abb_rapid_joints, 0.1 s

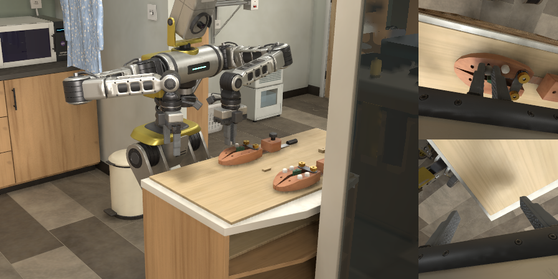R joints 106 87 -98 130 -84 96 -18, 307 -337 109, 0 0 -100, 87 -49 0, 106. L joints 100 -3 -99 91 -80 80 -97, 350 -100 74, 0 -1 -100, 17 99 0, 13. Torso joints 376. Base. Camera 1502 -1495 712, -63 70 -33, 74 67 1
T_ROB_R: MoveAbsJ [106.3,87.1,-98.0,129.8,-83.9,95.8,-17.9], vmax, fine, tool0;
T_ROB_R: g_MoveTo 106.2;
T_ROB_L: MoveAbsJ [99.9,-3.1,-99.0,91.0,-80.5,80.1,-97.0], vmax, fine, tool0;
T_ROB_L: g_MoveTo 13.2;
Set_torso [375.6];
Set_base [0.0,0.0,0.0];

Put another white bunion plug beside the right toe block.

T_ROB_L: MoveAbsJ [99.4,-3.1,-99.4,91.0,-80.9,79.7,-97.0], vmax, fine, tool0;
T_ROB_L: g_MoveTo 0.0;
